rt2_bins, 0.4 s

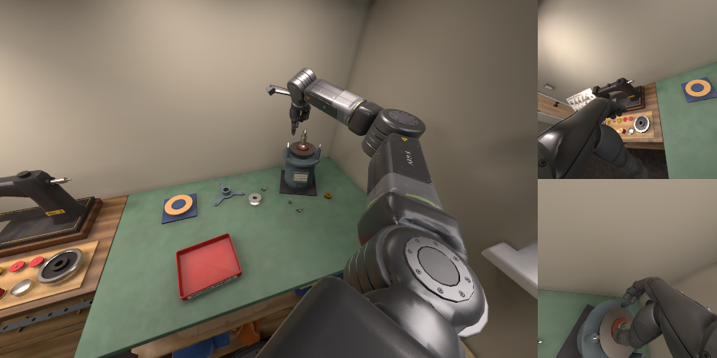R 511 -649 299, 0 0 -100, 58 -82 0, 54, tips 15 12 125, 23 81 125, 6 81 126, -10 40 66, -22 39 59. L 530 146 418, 0 0 -100, -100 0 0, 96, tips 15 12 123, 21 -106 124, 4 -106 125, -13 -107 122, -28 -104 102. Base. Head -44 40. Camera 58 -61 650, 54 -53 -65, -69 -72 1

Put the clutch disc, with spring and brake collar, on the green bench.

0 103 113 131 128 127 116 112 128 128 128 128 128 128 128 128 128 128 128 128 128 128 128 128 128 128 128 128 128 0 128 128 128 128 128 128 128 128 128 128 128 128 128 128 128 128 128 128 128 128
